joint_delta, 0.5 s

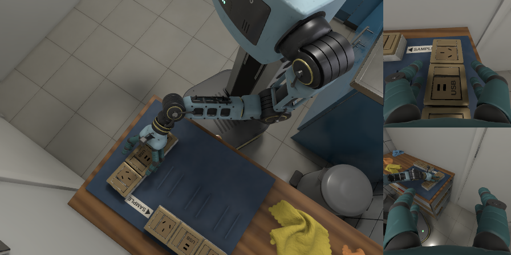R joints -11 43 53 133 -71 93 -121, 359 -300 409, 52 70 -49, 82 -57 5, 112, tips 19 -66 131, 19 66 131, -19 66 131, -19 -66 131. L joints -2 1 -28 101 -41 -63 145, 520 136 72, 76 25 -60, 32 -95 1, 87, tips 19 51 131, 19 -52 131, -19 -56 131, -19 55 131. Torso joints 736. Base. Camera 463 343 987, -15 -23 -96, -86 51 2

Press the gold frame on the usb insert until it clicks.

L498497500523505483482472t500485500i500515500m500518500r500483500 B500500500
